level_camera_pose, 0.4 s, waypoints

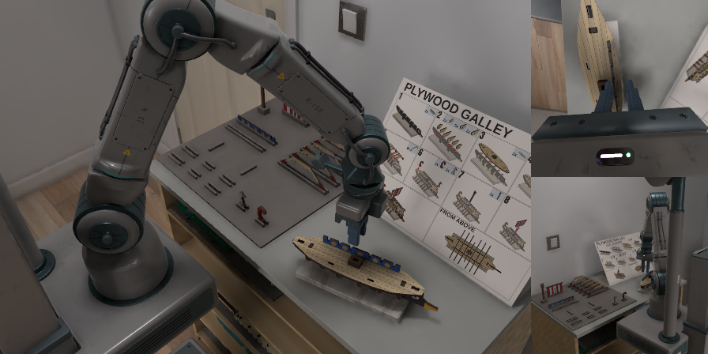R 140 727 676, 1 100 2, 53 -2 85, 20. Base. Camera 840, -3 65 76, 100 5 0
R535682419501600502553498585020 B500500500

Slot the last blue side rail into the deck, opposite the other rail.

R519683457501600501561498579020
